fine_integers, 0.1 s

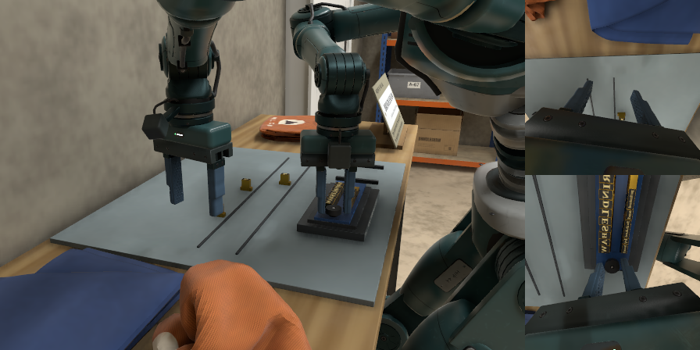R 232 119 57, 0 0 -100, -95 -30 0, 30. L 414 246 90, 0 0 -100, 97 -25 0, 68. Base. Camera 98 796 355, 33 -88 -34, -94 -35 -1
23203,11858,5706,25354,-18508,-23,3003,41351,24635,9031,24844,19206,-18,6847,0,0,0

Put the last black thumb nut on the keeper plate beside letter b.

23203,11858,5706,26287,-17155,-20,2203,41354,24627,9035,24845,19204,-19,6846,-1,4,1
